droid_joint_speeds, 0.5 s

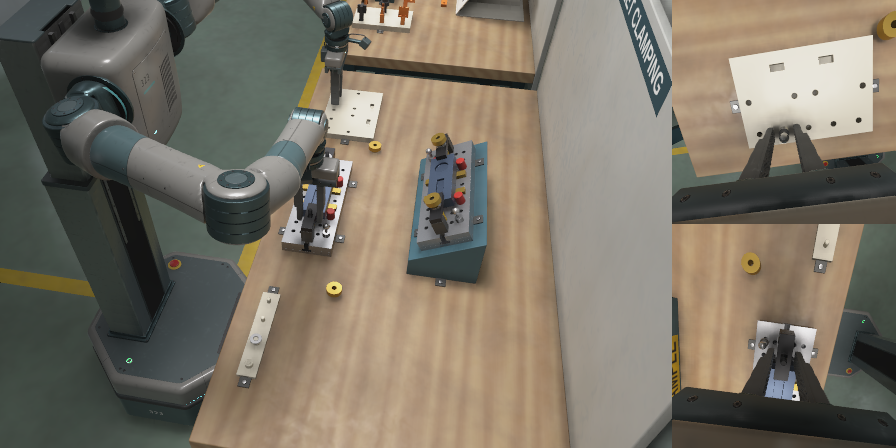R joints 99 31 -106 121 -89 77 -2, 496 -107 929, -1 0 -100, -100 0 1, 36. L joints 99 77 -112 120 -95 77 -136, 462 446 885, 0 0 -100, 0 -100 0, 34. Torso joints 700. Base. Camera 720 -1077 1936, -11 68 -72, 98 17 1

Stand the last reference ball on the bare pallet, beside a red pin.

[0.00, 0.00, 0.00, 0.00, 0.00, 0.00, 0.00, 0.72, 0.00, 0.00, 0.00, 0.00, 0.01, 0.00, 0.00, 1.00, 0.000, 0.000, 0.000, 0.000]
